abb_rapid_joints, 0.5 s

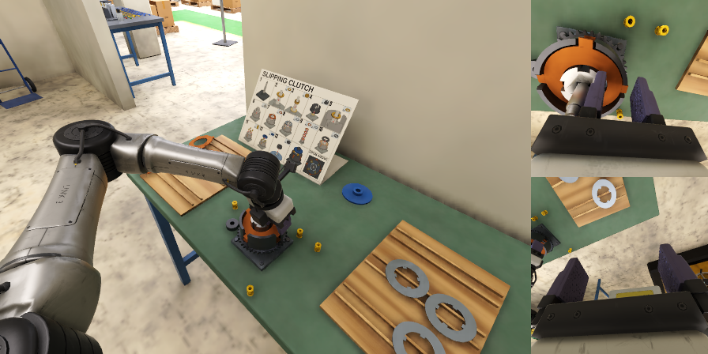R joints 129 7 -104 66 -52 99 -123, 534 1 436, 0 0 -100, 0 -100 0, 94. L joints 99 81 -104 124 -103 73 60, 436 404 122, 28 1 -96, 25 -97 6, 35. Torso joints 304. Base. Camera 203 72 612, 39 65 -65, 86 -52 0
T_ROB_R: MoveAbsJ [128.7,7.3,-104.0,65.7,-51.8,98.8,-123.4], vmax, fine, tool0;
T_ROB_R: g_MoveTo 94.0;
T_ROB_L: MoveAbsJ [99.1,80.9,-104.3,123.6,-103.2,73.4,59.6], vmax, fine, tool0;
T_ROB_L: g_MoveTo 34.6;
Set_torso [304.0];
Set_base [0.0,0.0,0.0];

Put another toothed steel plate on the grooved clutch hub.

T_ROB_L: MoveAbsJ [99.9,80.5,-103.5,123.6,-102.0,75.1,59.4], vmax, fine, tool0;
T_ROB_L: g_MoveTo 37.4;
